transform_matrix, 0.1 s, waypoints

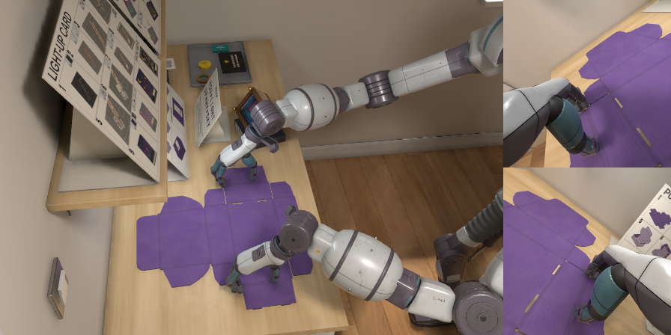R 843 -234 825, -8 -1 -100, 100 4 -8, 76, tips 21 10 154, 30 106 155, 6 106 154. L 830 158 824, -7 0 -100, -100 -4 7, 77, tips 21 -10 153, 30 -108 155, 6 -106 154. Base. Camera 945 945 2063, -9 -70 -71, -99 12 1
right matrix: -0.044 0.996 -0.079 0.843 0.999 0.043 -0.005 -0.234 -0.002 -0.079 -0.997 0.825; gripper: 0.076; thumb: 0.021 0.010 0.154; index: 0.030 0.106 0.155; middle: 0.006 0.106 0.154
left matrix: 0.035 -0.997 -0.074 0.830 -0.999 -0.035 -0.003 0.158 0.000 0.074 -0.997 0.824; gripper: 0.077; thumb: 0.021 -0.010 0.153; index: 0.030 -0.108 0.155; middle: 0.006 -0.106 0.154
base: 0.000 0.000 0.000

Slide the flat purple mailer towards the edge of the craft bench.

right matrix: -0.044 0.996 -0.082 0.815 0.999 0.044 -0.005 -0.227 -0.001 -0.082 -0.997 0.822; index: 0.030 0.106 0.154
left matrix: 0.030 -0.996 -0.080 0.804 -1.000 -0.029 -0.005 0.165 0.002 0.080 -0.997 0.822; gripper: 0.076; index: 0.030 -0.105 0.155
base: 0.000 0.000 -0.001
